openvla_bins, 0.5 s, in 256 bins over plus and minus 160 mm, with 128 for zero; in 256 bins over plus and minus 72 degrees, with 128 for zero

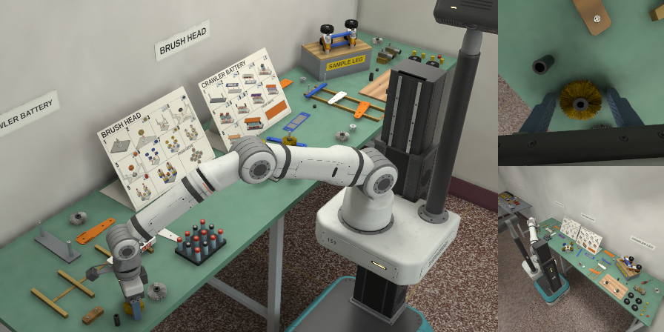R -305 367 1602, 0 82 58, -41 -53 75, 69. Base. Camera 1239, 0 -82 -58

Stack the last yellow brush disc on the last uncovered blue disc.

128 128 128 128 128 128 110 128 128 128
